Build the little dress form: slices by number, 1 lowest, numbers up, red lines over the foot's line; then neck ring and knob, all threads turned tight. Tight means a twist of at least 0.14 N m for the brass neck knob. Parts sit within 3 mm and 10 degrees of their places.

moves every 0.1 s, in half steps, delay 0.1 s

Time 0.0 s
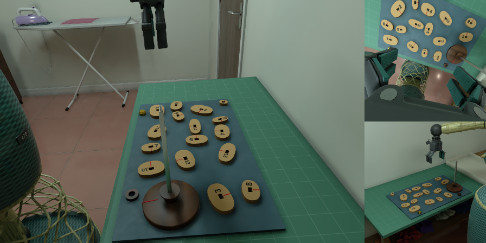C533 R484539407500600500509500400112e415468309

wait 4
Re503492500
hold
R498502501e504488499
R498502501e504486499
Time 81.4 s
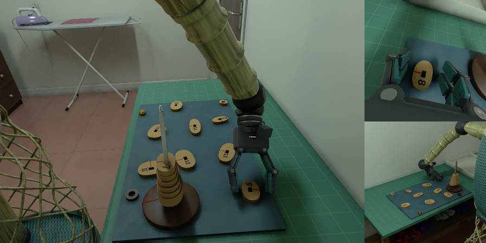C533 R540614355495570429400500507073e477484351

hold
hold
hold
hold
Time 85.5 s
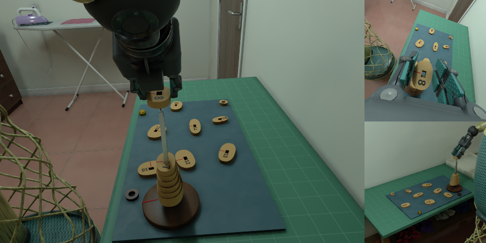C533 R489544351496570571600500506042e418440240

R498550501
R498560501
R501578502
R500590500
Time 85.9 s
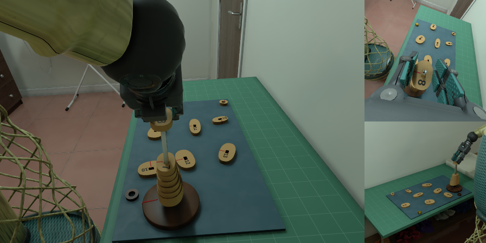C533 R489557351496570571600500506042e422446241

R500594500
R500578500
R498552501
R498526501
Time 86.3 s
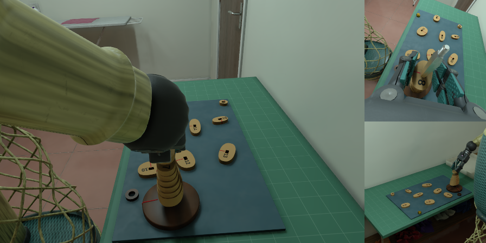C533 R489576351496570572600500506042e429458243

R498510501499500498500
hold
hold
hold
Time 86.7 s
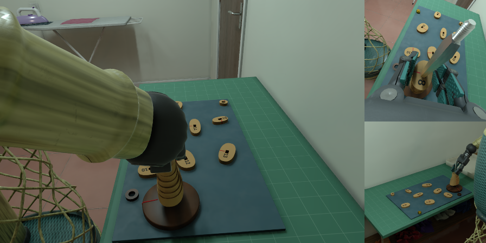C533 R489580351496570571600499506042e430460243

hold
R500498503
R500496503
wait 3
R500500500500500500520
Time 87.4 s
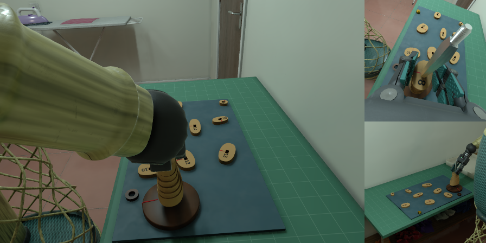C533 R489579351496570571600499506042e430460244

hold
R500500503
hold
R499490493
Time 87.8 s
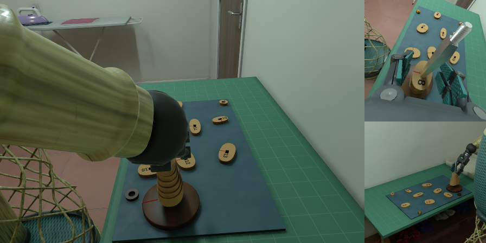C533 R489579351496570571600499506062e430460244

R501476479
R501454460
R501432442500502500500
R504412448
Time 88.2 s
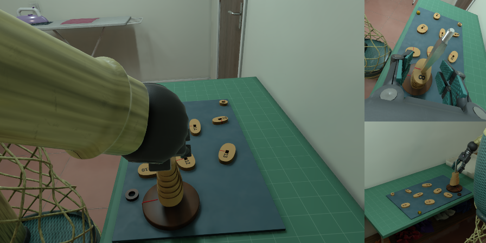C533 R489574346496570571600499506062e425457240

R505394468
R505388506498502501500
R504396549
R502416584500502500500
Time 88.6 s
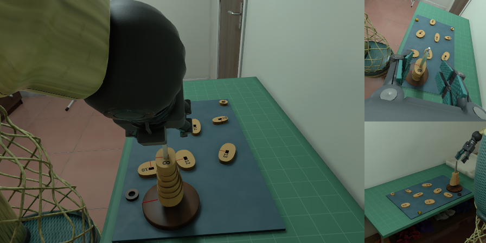C533 R490552339498570571600499503062e413447235

R501442608500502500500
R501466618500504500500
R499488622
R498506623501504502500
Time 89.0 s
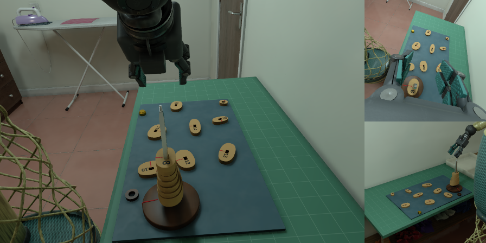C533 R491539361500571571600499501062e422434246

R498520623
R498534621502504499500
R497546616502506499500
R496554612500506500500
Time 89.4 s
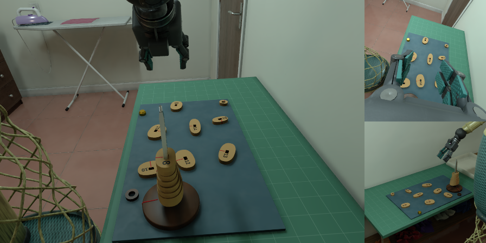C533 R491543388501571571600500499062e440431264

R498560608
R498568605502504499500
R497574601502506499500
R498578595
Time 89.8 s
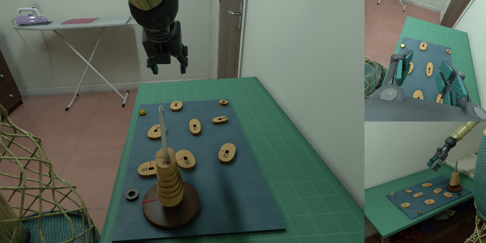C533 R490556412503571571600500496062e457437286

R498580595500504500500
R498584592500506500500
R500588591
R499590587502504499500
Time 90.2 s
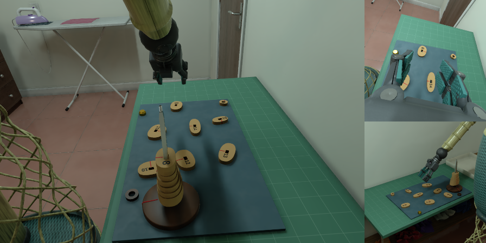C533 R490573433504571570600501493062e469449308

R497590585502506499500
R499590587
R500590588499504498500
R499580578
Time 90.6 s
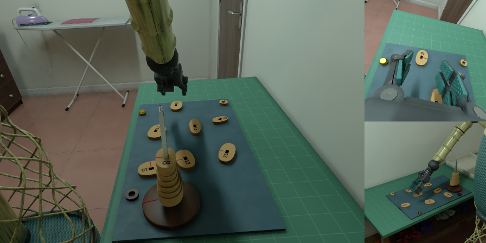C533 R490593453506570571600501491062e476466328

R498560561
R499536537
R501514514
hold
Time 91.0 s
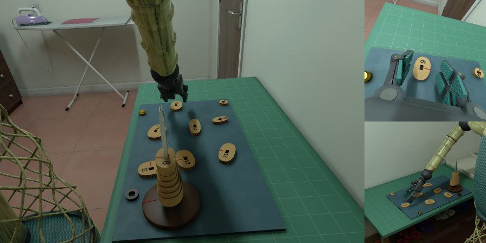C533 R490606467507571570599500490062e478478343

hold
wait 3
R502502499
hold
hold
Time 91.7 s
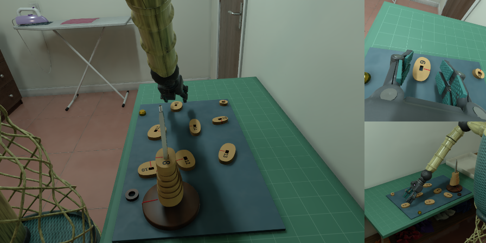C533 R490606467508571570599500489062e478479344

hold
R499514514500502500500
R499530527
R499536527
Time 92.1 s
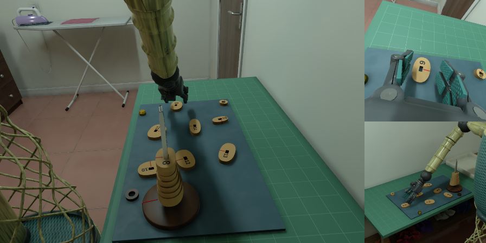C533 R490609469508571570599500488062e478480345

R501530517
R500518510
R499510506
R500506503
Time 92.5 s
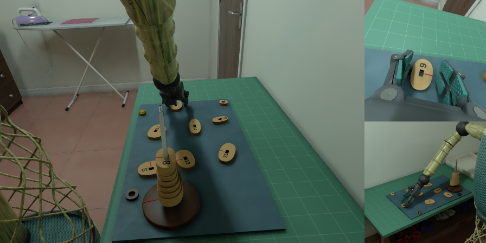C533 R490614472508571570599500488062e477486349

R498502501
hold
hold
hold
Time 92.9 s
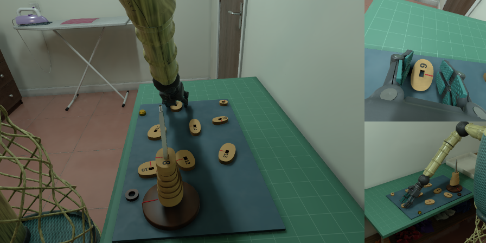C533 R490615472508571570599500488062e477487350

hold
R500500500500500500480
hold
hold
hold
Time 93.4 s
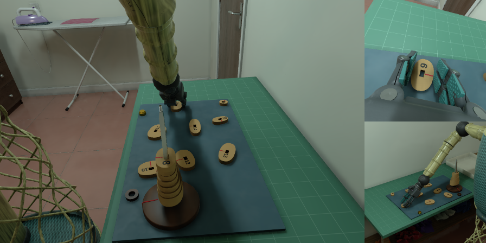C533 R490615472508571570599500488047e477487349

hold
R500500500500500500494
R500486500
R500464500500502500500
R501434492500514500500
R501406476500536500500e497384505
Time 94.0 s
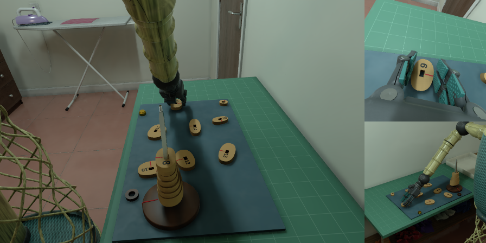C533 R490611472509571570599500488047e478483349

R502392455500552500500e489362506
R501396435498560501500e484368503
R505406424498564501500e480382498
R505418415497568500500e477400498
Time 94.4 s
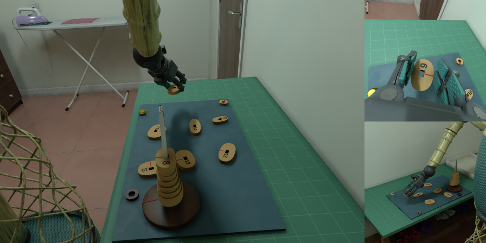C533 R491589463532570563589500454047e476456350

R504426411497570500500e478418495
R503430409498572501500e477426498
R503434407500572500500e477434501
R502440405499574498500e480446498
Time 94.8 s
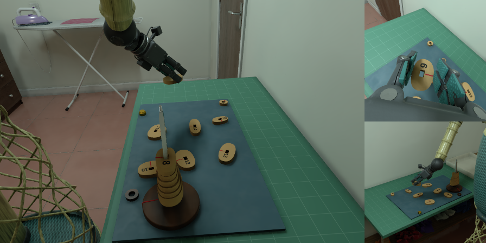C533 R491572443559571539554501416047e471437347

R501444403497574500500e482456494
R502446402497574500500e484462490
R501448401497576500500e487468485
R501452401498576501500
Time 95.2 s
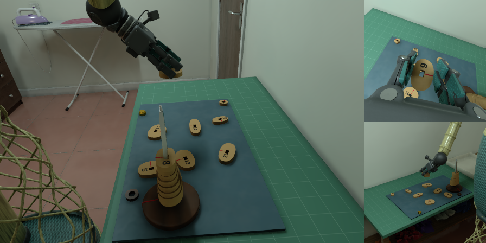C533 R492559422571571502502501400047e467427345

R500456399498574501500
R500456396499574498500
R500458393497574500500
R498462390498574501500e492492440
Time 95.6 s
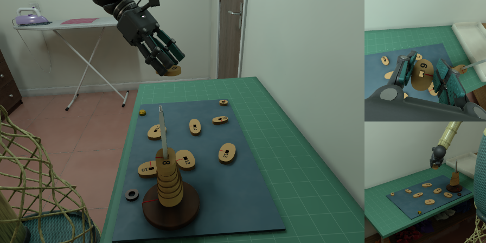C533 R491549399561571464449501414047e464421337

R498464388498572501500e490496428
R497470383498570501500
R497474380500568500500
R497476380499564498500
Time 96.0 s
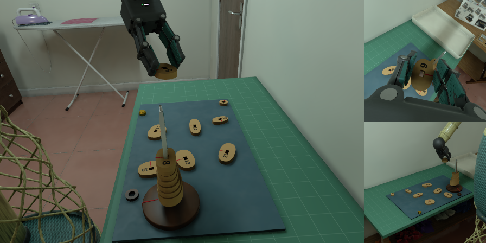C533 R490541374534571438412500452047e461419322

R496482392497554500500
R497492414498538501500
R498498447500524500500e490508454
R501498479
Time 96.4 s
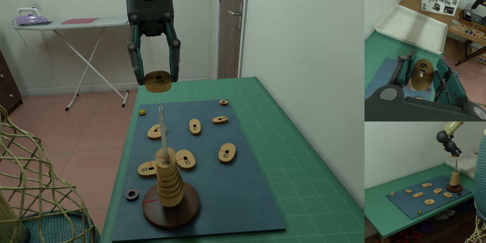C533 R489537351507571430401500490047e456418305

hold
hold
hold
hold
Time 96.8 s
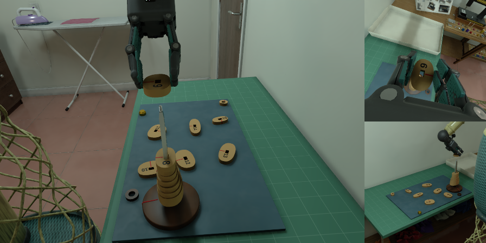C533 R489537348504571429400500494047e456419302

R498528501500502500500
R500552503
R501556504
R500548503
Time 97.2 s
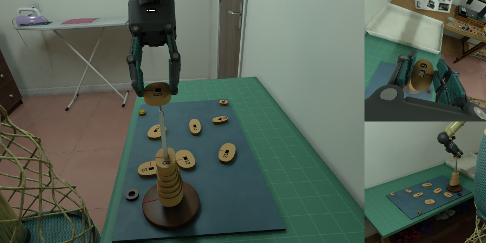C533 R489542348503570429400500496047e458422304

R497546500
R499546498
R500562500
R501578502e527556517
